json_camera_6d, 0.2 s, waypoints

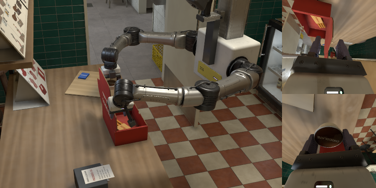R -165 -57 1860, -2 86 51, 95 -15 28, 72. L -97 77 1411, -18 49 85, -94 15 -29, 46. Base. Camera 1022, 2 -86 -51
{"right": {"position": [-0.165, -0.057, 1.860], "rotation": [-0.319, -0.493, 0.810, 0.948, -0.148, 0.283], "gripper": 0.072}, "left": {"position": [-0.097, 0.077, 1.411], "rotation": [0.272, 0.856, -0.439, -0.944, 0.151, -0.292], "gripper": 0.046}, "base": [0.000, 0.000, 0.000]}

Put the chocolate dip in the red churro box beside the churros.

{"right": {"position": [-0.125, -0.019, 1.778], "rotation": [-0.327, -0.489, 0.808, 0.945, -0.153, 0.290], "gripper": 0.069}, "left": {"position": [-0.096, 0.077, 1.410], "rotation": [0.280, 0.854, -0.438, -0.942, 0.158, -0.295], "gripper": 0.046}, "base": [0.000, 0.000, 0.000]}
